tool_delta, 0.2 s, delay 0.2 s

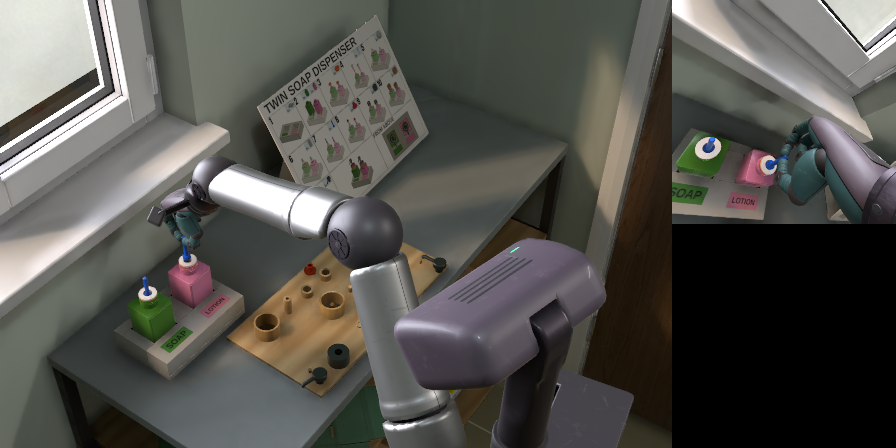R -280 1180 1265, 0 100 0, -64 0 77, 0, tips 17 35 106, 20 53 108, 6 44 63, -10 42 56, -22 42 51. Base. Camera 1354, -1 67 74, 100 1 0

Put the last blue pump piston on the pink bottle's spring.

R498502504488496500500t501505498i501494497m500499501r500500501l500500500
